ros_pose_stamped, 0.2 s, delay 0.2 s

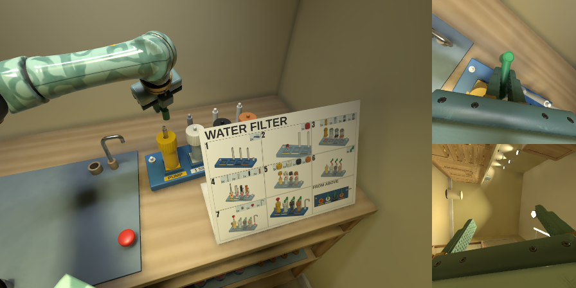R -191 -203 744, -79 54 29, 0 -47 88, 110. L 542 338 1079, 38 33 -86, 83 -54 16, 13. Base. Camera 127 27 1423, 67 23 -71, 33 -94 0
right_pose: {position: {x: -0.1908, y: -0.2032, z: 0.7444}, orientation: {x: 0.377, y: -0.460, z: -0.771, w: 0.225}}
right_gripper: {position: 0.1100}
left_pose: {position: {x: 0.5421, y: 0.3379, z: 1.0791}, orientation: {x: -0.840, y: -0.477, z: -0.256, w: 0.050}}
left_gripper: {position: 0.0133}
base: {forward: 0.0000, left: 0.0000, turn_left: 0.000}

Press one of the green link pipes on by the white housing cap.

right_pose: {position: {x: -0.1907, y: -0.2034, z: 0.7443}, orientation: {x: 0.377, y: -0.461, z: -0.771, w: 0.225}}
left_pose: {position: {x: 0.5652, y: 0.2671, z: 1.0857}, orientation: {x: -0.896, y: -0.360, z: -0.258, w: 0.011}}
left_gripper: {position: 0.0066}
